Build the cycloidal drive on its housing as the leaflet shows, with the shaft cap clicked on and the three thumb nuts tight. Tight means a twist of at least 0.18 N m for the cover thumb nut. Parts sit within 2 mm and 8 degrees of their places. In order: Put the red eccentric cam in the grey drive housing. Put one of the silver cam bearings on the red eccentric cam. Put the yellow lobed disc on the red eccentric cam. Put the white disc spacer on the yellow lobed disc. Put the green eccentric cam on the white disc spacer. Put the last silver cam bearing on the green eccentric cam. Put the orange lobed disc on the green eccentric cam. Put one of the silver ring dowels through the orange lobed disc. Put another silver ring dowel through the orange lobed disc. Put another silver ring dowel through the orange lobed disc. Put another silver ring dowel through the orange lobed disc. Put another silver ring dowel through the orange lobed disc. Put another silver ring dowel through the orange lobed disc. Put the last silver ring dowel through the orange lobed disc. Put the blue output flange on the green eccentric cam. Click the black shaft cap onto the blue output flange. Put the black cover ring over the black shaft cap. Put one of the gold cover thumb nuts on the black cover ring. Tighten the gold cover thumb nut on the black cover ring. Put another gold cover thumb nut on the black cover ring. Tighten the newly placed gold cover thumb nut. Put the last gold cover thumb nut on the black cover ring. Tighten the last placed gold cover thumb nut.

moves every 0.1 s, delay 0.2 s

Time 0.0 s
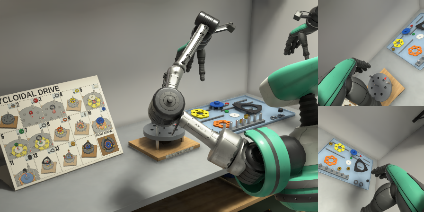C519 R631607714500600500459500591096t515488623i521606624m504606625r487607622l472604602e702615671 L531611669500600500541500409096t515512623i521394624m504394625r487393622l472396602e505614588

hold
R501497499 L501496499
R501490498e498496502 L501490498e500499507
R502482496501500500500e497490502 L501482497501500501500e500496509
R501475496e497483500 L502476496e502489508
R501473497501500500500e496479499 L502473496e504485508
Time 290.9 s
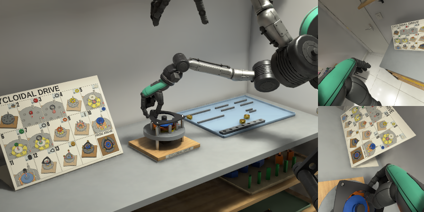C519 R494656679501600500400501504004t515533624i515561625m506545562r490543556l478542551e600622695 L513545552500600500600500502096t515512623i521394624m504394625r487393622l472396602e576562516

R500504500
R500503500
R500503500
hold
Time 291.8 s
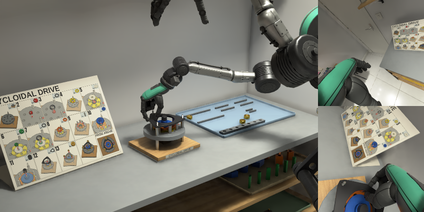C519 R494659679501600500400501504007t515532624i515563625m506545562r490543556l478542551e600623695 L513545552500600500600500502096t515512623i521394624m504394625r487393622l472396602e576562516

Rt500499500i500501500
Rt500499500i500501500
Rt500498500i500502500
Rt500498500i500502500
Rt500498500i500502500
Rt500497500i500501500m500500502r500499502l500499501
Rm500499507r500497503l500500503
Ri500501500m500498508r500499505l500499503
Rm500497506r500499503l501498506
Rm500500505r500501505
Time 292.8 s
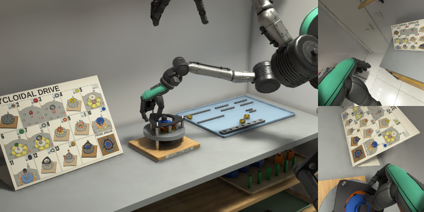C519 R494659679501600500400501504011t515529624i515565625m507544566r490541558l478541553e600623695 L513545552500600500600500502096t515512623i521394624m504394625r487393622l472396602e576562516

Rm500501504r500499505l500500503
R501498500t500495500i500504500r500499505l500500502
R501491500t500493500i500506500
R500483502
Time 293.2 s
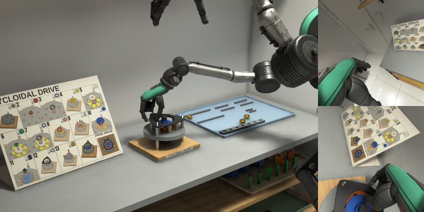C519 R494659679501600500400501504011t515528624i515566625m507543573r490541564l478540558e600623695 L513545552500600500600500502096t515512623i521394624m504394625r487393622l472396602e576562516

R501475509500502500500l501500501
R504472519500505500500
R508477534500508500500
R511487547500510500500
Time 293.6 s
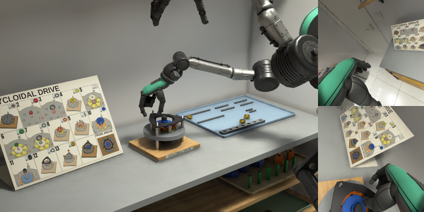C519 R495651681501600500400501506021t515522624i516572625m507543574r490540566l479539559e600621697 L513545552500600500600500502096t515512623i521394624m504394625r487393622l472396602e576562516

R513497554500511500500
R514504555500511500500
R517509553500511500500
R521513550500511500500
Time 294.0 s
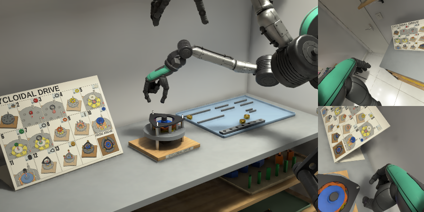C519 R499647701501600500402501521021t515522624i516572625m507543574r490540566l479540559e606619705 L513545552500600500600500502096t515512623i521394624m504394625r487393622l472396602e576562516

R526517547500511500500
R529521544501512500500
R531525539501512500500
R533527535500511500500
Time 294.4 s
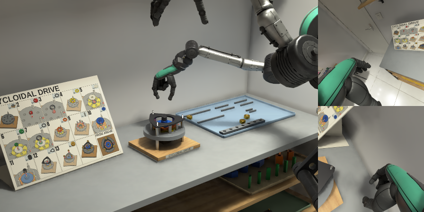C519 R509653723501600499407501537021t515522624i516572625m507543574r490540566l479540559e617619710 L513545552500600500600500502096t515512623i521394624m504394625r487393622l472396602e576562516

R534529533500511500500
R534529531501511500500
R530528527501510500500
R525525523500508500500
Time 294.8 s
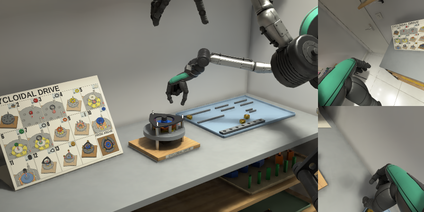C519 R523665738500600499415501552021t515522624i516572625m507543574r490540566l479540559e630621713 L513545552500600500600500502096t515512623i521394624m504394625r487393622l472396602e576562516

R517521516500505500500
R511516510
R505509505501501500500
hold
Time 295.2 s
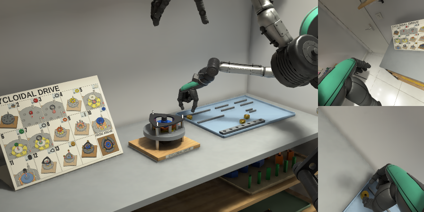C519 R533675746500600500420500560021t515522624i515572625m507543574r490540566l479540559e635623712 L513545552500600500600500502096t515512623i521394624m504394625r487393622l472396602e576562516

hold
hold
hold
R502503499t500501500i499501500
R503506499t500506499i500495499r500500499l500500499
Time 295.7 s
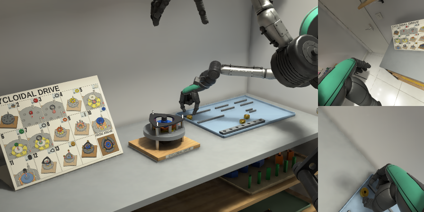C519 R534677747500600500421500561021t515522624i516572625m507543574r490540566l479540559e635623711 L513545552500600500600500502096t515512623i521394624m504394625r487393622l472396602e576562516

R502508500t500502500i500499500r499500500l500499500
R500508500t500504500i500497500r500500499
R500509500t501510498i501491498m500500498r500500498l500500499
R500508500t500500501i500500501m500500501r501500500l500500501
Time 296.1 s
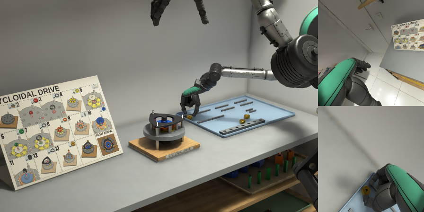C519 R534680747500600500421500561017t515525624i515570625m507543574r490540566l479539559e636624711 L513545552500600500600500502096t515512623i521394624m504394625r487393622l472396602e576562516

Rt501506499i501494499m500500499r500500499l500500499
Rt499494501i499504501m500500502r500500501l500500501
hold
R500500500i499504501
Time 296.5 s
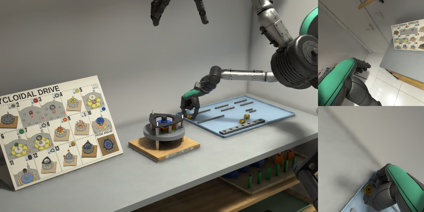C519 R534682747500600500421500561011t515529624i516567625m507543573r490540565l479539559e636625710 L513545552500600500600500502096t515512623i521394624m504394625r487393622l472396602e576562516

Rt500502500i500499500
Rt500505500i500496500
Ri500495500
Rt500504500i500496500
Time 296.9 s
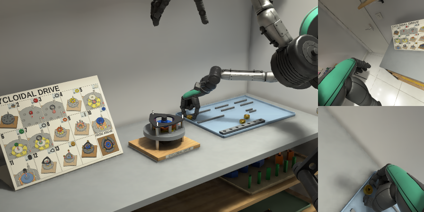C519 R534682747500600500421500561014t515526624i515568625m507543575r490540566l478539560e635625710 L513545552500600500600500502096t515512623i521394624m504394625r487393622l472396602e576562516

Rt500504500i500495500
Rt500501500i500498500
Rt501505498i501494498m500500498r500500499l501500499
Rt501509497i502490497m500500497r500500497l501500497
Rt501511497i502489497
Rm500500497r500500497
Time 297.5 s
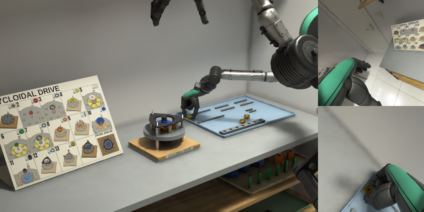C519 R534682747500600500421500561010t515529624i515565625m507543574r490540565l479539559e635625710 L513545552500600500600500502096t515512623i521394624m504394625r487393622l472396602e576562516

Rm500500497r500500497l501500497
Rm500500497
Rm500500497r500500497
R500498500m500500497r500500497l500500498
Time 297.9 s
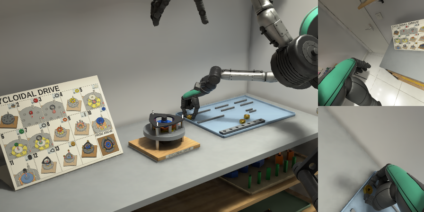C519 R534682747500600500421500561010t515529624i516564625m507544570r490540561l479539556e635625710 L513545552500600500600500502096t515512623i521394624m504394625r487393622l472396602e576562516

R499492498
R497484495m500500497r500501498l500501498
R492477488500497500500e498493507
R487471481500492500500m500500497
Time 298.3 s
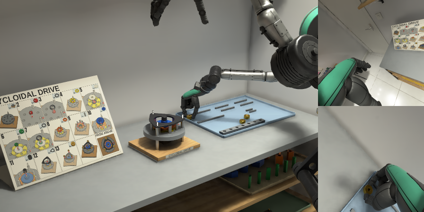C519 R534680746500600500421500561010t515529624i516564625m507544567r491540558l479539553e636624711 L513545553500600500600500502096t515512623i521394624m504394625r487393622l472396602e576562516

R482468474500487500500m500501498r499501499l500501499
R479467469500483499500
R477468466500481499500
R476469465499480500500m500501499r500501499l500501499
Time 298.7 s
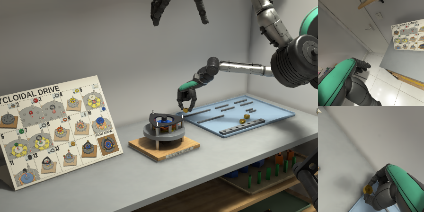C519 R528668737500600500413500549010t515529624i516564625m507544563r490541557l479541552e632620714 L513545552500600500600500502096t515512623i521394624m504394625r487393622l472396602e576562516

R475471463499480500500
R474474462500480500500
R473479461500481500500
R471483460499481500500
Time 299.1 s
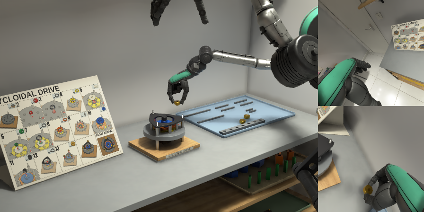C519 R517655722500600500402500522010t515529624i516564625m507545562r490542556l478542551e623617715 L513545552500600500600500502096t515512623i521394624m504394625r487393622l472396602e576562516

R471487459499481500500
R471491459500481501500
R474495462500483501500
R478498468500485501500
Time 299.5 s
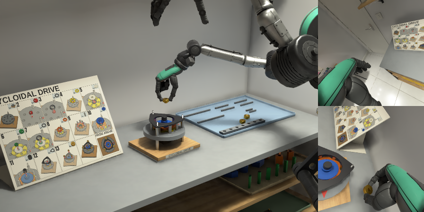C519 R505649705501600500400501494010t515529624i516564625m507545562r490542556l478542551e609616709 L513545552500600500600500502096t515512623i521394624m504394625r487393622l472396602e576562516

R484502477499491501500
R489505485499496500500
R495505492500499500500
hold
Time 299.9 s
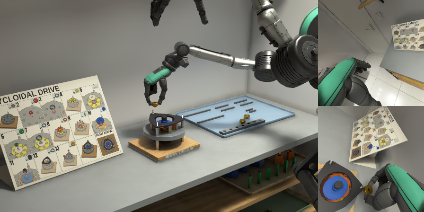C519 R496649692500600500403500476010t515529624i516564625m507545562r490542556l478542551e600616703 L513545552500600500600500502096t515512623i521394624m504394625r487393622l472396602e576562516

hold
hold
Rt502510497i501490497r500501500
hold
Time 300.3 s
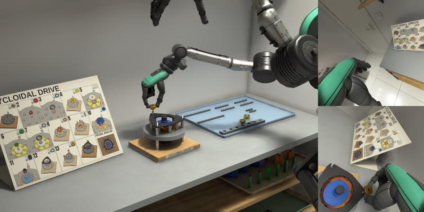C519 R495650691500600500403500475010t515529624i516564625m507545562r490542556l478542551e600616703 L513545552500600500600500502096t515512623i521394624m504394625r487393622l472396602e576562516

hold
hold
R501501500
R500502500
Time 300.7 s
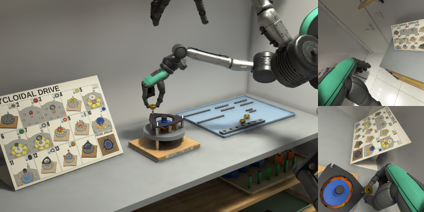C519 R495650691500600500403500475010t516529624i515564625m507545562r490543556l478542551e600616703 L513545552500600500600500502096t515512623i521394624m504394625r487393622l472396602e576562516

R499502500
R499502500
R499502501
R499502501
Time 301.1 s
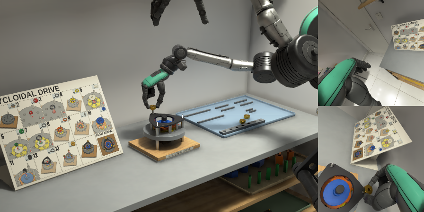C519 R495651691500600500403500475010t516529624i515564625m507545562r490543556l478542551e600616703 L513545552500600500600500502096t515512623i521394624m504394625r487393622l472396602e576562516

R500502500
R501504500
R501505500
R500504500
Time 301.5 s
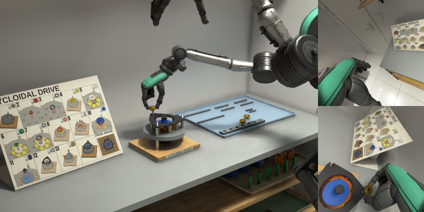C519 R495652691500600500403500475011t516529624i515564625m507545562r490543556l478542551e600616702 L513545552500600500600500502096t515512623i521394624m504394625r487393622l472396602e576562516

R500503500
R500502500
Rt499511498
hold
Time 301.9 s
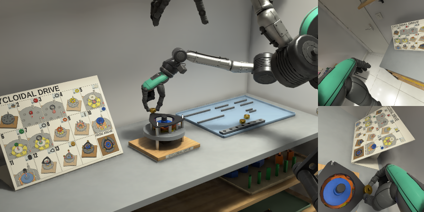C519 R495654691500600500403500475011t516529624i515564625m507545562r490543556l478542551e601617702 L513545552500600500600500502096t515512623i521394624m504394625r487393622l472396602e576562516

hold
Rt500506499i501495499
Rt500500499i500500501
Rt500499499i500501500
R500500500t500498500i500502500
Rt500498500i500502499
Rt500497500i500503500
